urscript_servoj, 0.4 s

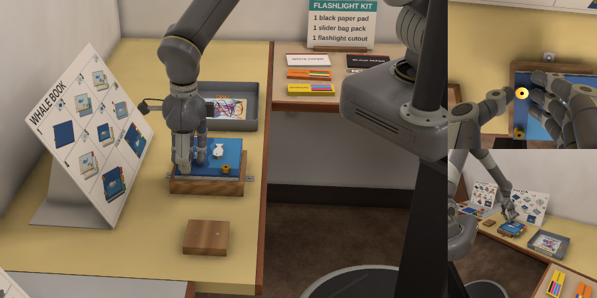R joints -72 40 -17 107 8 41 73, 341 446 79, 0 0 -100, 76 -65 0, 24, tips 0 -24 176, 30 21 178, 0 23 178, -30 22 178. Torso joints 757. Base. Camera -636 1039 804, 69 -50 -52, -59 -81 -1
servoj([-1.2516, 0.6991, -0.2982, 1.8718, 0.1452, 0.7128, 1.2708])
rq_move(216)
set_thumb([0.000, -0.024, 0.176])
set_index([0.030, 0.021, 0.178])
set_middle([0.000, 0.023, 0.178])
set_ring([-0.030, 0.022, 0.178])
set_torso([0.757])
set_base([0.000, 0.000, 0.0000])

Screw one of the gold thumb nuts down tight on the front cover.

servoj([-1.0651, 0.6831, -0.0646, 1.8609, -0.1169, 0.6973, 0.5618])
set_index([0.030, 0.022, 0.178])
set_base([0.000, 0.000, 0.0001])
